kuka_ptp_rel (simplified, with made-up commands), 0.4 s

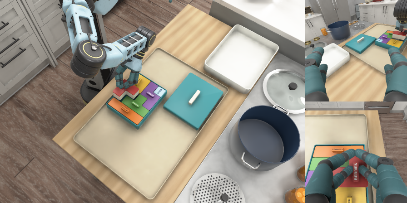R joints 101 62 -130 135 -106 114 93, 267 -368 125, -22 -71 -66, -95 30 -1, 0, tips 19 -8 131, 19 5 131, -19 12 131, -19 -13 131. L joints -14 30 7 142 -100 61 -135, 395 99 250, 46 -85 -27, -89 -44 -15, 112, tips 19 66 131, 19 -66 131, -19 -66 131, -19 66 131. Torso joints 707. Base. Camera 556 -869 1065, -13 44 -89, 95 32 2

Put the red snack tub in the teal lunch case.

R: PTP_REL {A1 -1.07, A2 -0.47, A3 -0.41, A4 -0.27, A5 -1.36, A6 -1.05, A7 0.71}
R: GRIP(0.1)
R: SET_index({index_x 0.0, index_y 1.2, index_z 0.0})
